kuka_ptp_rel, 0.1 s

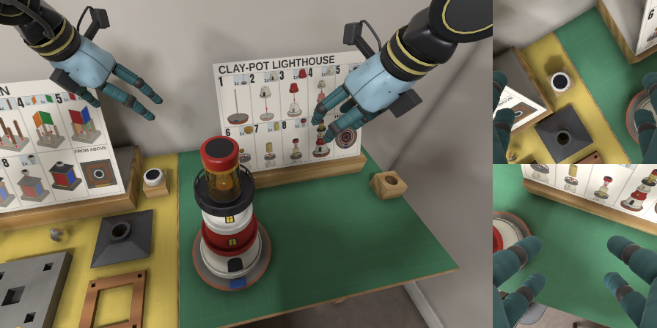R joints 130 59 -102 118 106 -80 120, 453 -172 1083, 35 19 -92, 49 -87 0, 53, tips 19 -35 130, 19 34 131, -19 35 131, -19 -35 131. L joints 93 55 -64 103 -93 95 -65, 532 226 1083, 40 -15 -91, -36 -93 0, 112, tips 18 64 131, 19 -64 131, -19 -64 131, -19 64 131. Torso joints 632. Base. Camera 132 -2 1331, 67 -2 -74, -3 -100 0

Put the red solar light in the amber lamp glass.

END
